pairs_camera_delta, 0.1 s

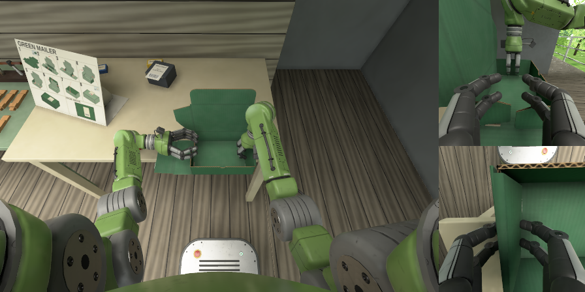R 127 31 827, -1 51 86, -100 0 -1, 25, tips 18 -21 144, 18 20 144, -18 20 144, -18 -20 144. L -97 -6 767, 99 6 13, 2 85 -52, 34, tips 18 25 146, 18 -25 146, -18 -25 146, -18 26 147. Base. Head 0 59. Camera 1551, 0 -51 -86

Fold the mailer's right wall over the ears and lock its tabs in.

R: position x=+5 y=+2 z=+2 rotation rx=-0.2 ry=+0.3 rz=-0.2 grip=-25 thumb thumb_x=+0 thumb_y=+21 thumb_z=-9 index index_x=+0 index_y=-32 index_z=-15 middle middle_x=+0 middle_y=-32 middle_z=-16 ring ring_x=+0 ring_y=+31 ring_z=-15 | L: position x=+1 y=+2 z=+3 rotation rx=-0.7 ry=+0.2 rz=+0.1 grip=+1 index index_x=+0 index_y=+0 index_z=+0 middle middle_x=+0 middle_y=-1 middle_z=+0 ring ring_x=+0 ring_y=+0 ring_z=+0 | base forward=+0 left=+0 turn_left=+0.0
